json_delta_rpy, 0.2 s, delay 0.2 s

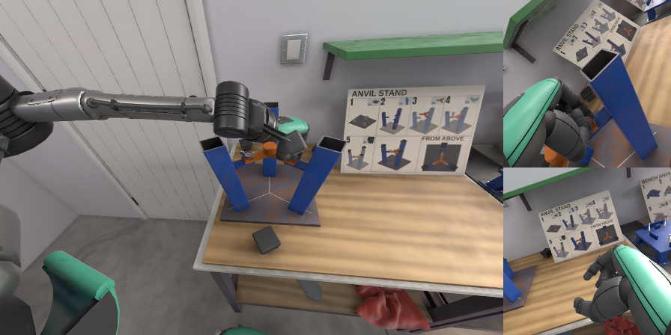R 341 -391 248, 27 77 -58, 96 -24 12, 18, tips 15 24 124, 15 70 125, 6 44 74, -10 40 66, -21 39 59. L 495 60 218, 24 -13 -96, -83 48 -28, 0, tips 21 -44 80, 16 -57 127, 6 -43 75, -10 -40 67, -23 -39 60. Base. Head 21 32. Camera 156 30 473, 70 30 -65, 35 -93 -6

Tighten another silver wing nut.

{"left": {"position": {"x": -3.5, "y": 2.8, "z": 0.0}, "index": {"index_x": 0.4, "index_y": 2.2, "index_z": -1.8}}}
